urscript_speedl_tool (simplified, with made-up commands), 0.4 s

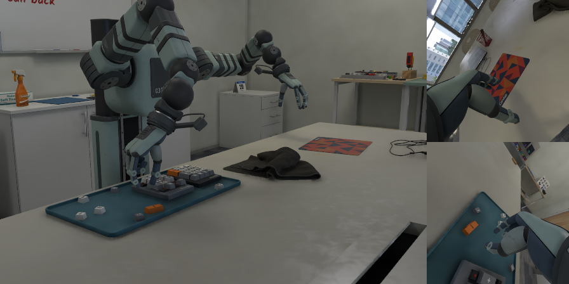R -146 277 920, -1 100 1, -77 0 -64, 13, tips 13 21 104, 13 58 105, 6 36 62, -8 34 55. L 277 207 1628, 0 100 -1, -73 1 68, 77, tips 12 6 104, 17 -82 106, 4 -85 105, -11 -85 102. Base. Camera 334, 0 20 98, 100 1 0

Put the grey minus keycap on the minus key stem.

right: speedl(in_tool([0.128, 0.108, 0.024, 0.01, -0.01, 0.41]), a=5)
right: rq_move(213)
right: set_thumb([0.000, 0.000, 0.000])
right: set_index([0.000, 0.000, 0.000])
right: set_middle([0.000, 0.000, 0.000])
right: set_ring([0.000, 0.000, 0.000])
left: speedl(in_tool([0.000, 0.001, -0.001, 0.00, 0.00, 0.00]), a=5)
left: rq_move(12)
left: set_thumb([0.000, 0.000, 0.000])
left: set_index([0.000, 0.000, 0.000])
left: set_middle([0.000, 0.000, 0.000])
left: set_ring([0.000, 0.000, 0.000])
set_base([0.000, 0.000, 0.000])
